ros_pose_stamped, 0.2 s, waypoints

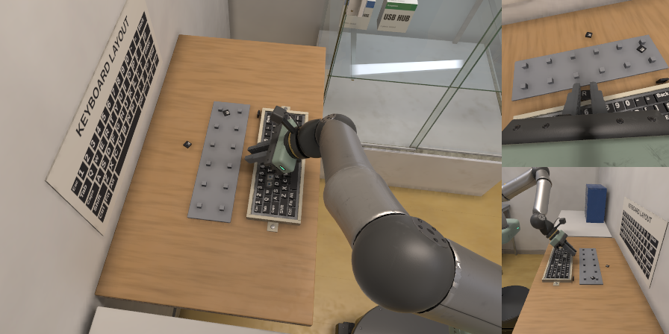R 575 -344 906, 74 -11 -67, -14 -99 1, 15. Base. Camera 514 108 1652, 7 -49 -87, -99 -13 -1
pose: {position: {x: 0.5752, y: -0.3439, z: 0.9065}, orientation: {x: 0.910, y: -0.064, z: 0.408, w: 0.031}}
gripper: {position: 0.0147}
base: {forward: 0.0000, left: 0.0000, turn_left: 0.000}

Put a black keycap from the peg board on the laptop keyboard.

pose: {position: {x: 0.5432, y: -0.3223, z: 0.8971}, orientation: {x: 0.912, y: -0.017, z: 0.409, w: 0.010}}
gripper: {position: 0.0000}
base: {forward: -0.0002, left: 0.0000, turn_left: 0.000}
